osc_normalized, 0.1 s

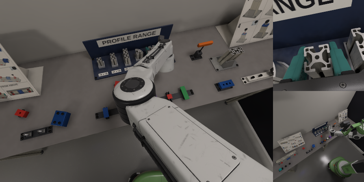R 1003 84 48, 82 17 -54, 20 -98 0, 42. Base. Camera 498 193 654, 36 -1 -93, -4 -100 0

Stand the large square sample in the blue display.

[0.000, 0.000, 0.006, 0.000, 0.000, 0.000, -0.17, 0.000, 0.000, 0.000]
